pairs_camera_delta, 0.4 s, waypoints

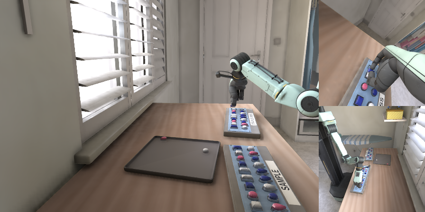R 387 0 1223, 2 98 21, 29 -21 93, 0, tips 22 41 129, 25 66 132, 8 53 80, -13 50 71. Base. Camera 333, -3 -97 -22

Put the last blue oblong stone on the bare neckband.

position x=+13 y=+6 z=+26 rotation rx=+0.6 ry=+2.3 rz=+0.2 grip=-1 thumb thumb_x=+1 thumb_y=+4 thumb_z=-2 index index_x=+1 index_y=-4 index_z=-3 middle middle_x=+0 middle_y=+0 middle_z=+0 ring ring_x=+0 ring_y=+0 ring_z=+0 | base forward=+0 left=+0 turn_left=+0.0
